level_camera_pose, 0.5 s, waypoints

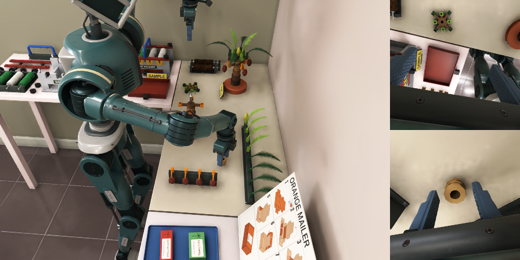R 119 932 877, 0 100 -1, 49 1 87, 51. L -20 612 1382, 0 100 0, -7 0 -100, 110. Base. Camera 1823, 0 66 75, 100 0 0
R530733469500600499549501587051 L495653596500600500493500400110 B500500500

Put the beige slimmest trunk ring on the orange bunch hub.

R530736469500600499549500587051
